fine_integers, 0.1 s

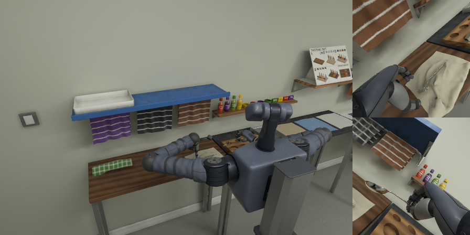R 535 -219 978, 72 20 -66, 64 18 75, 0, tips 15 42 123, 20 55 125, 4 55 124, -13 55 121, -27 55 109. L 524 111 943, 3 -14 -99, -98 21 -6, 58, tips 15 -10 124, 24 -83 125, 6 -83 125, -10 -40 66, -21 -39 59. Base. Camera -568 616 1816, 84 -29 -45, -32 -95 -1
53539,-21912,97809,14983,19804,8944,0,1535,4211,12294,2035,5458,12452,375,5542,12413,-1260,5490,12147,-2736,5526,10931,52412,11146,94342,19219,-23898,1938,5810,1509,-1037,12435,2363,-8348,12541,587,-8345,12536,-989,-4002,6615,-2115,-3895,5935,0,0,0

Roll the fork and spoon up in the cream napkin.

54095,-22634,98179,15075,19892,8874,0,1724,5458,11794,1999,4570,12084,396,5429,12351,-1236,5308,12047,-2723,5469,10919,52378,11095,94343,19218,-23905,1939,5769,1504,-1052,12436,2369,-8389,12543,588,-8333,12536,-994,-3985,6539,-2087,-3888,5941,5,0,5
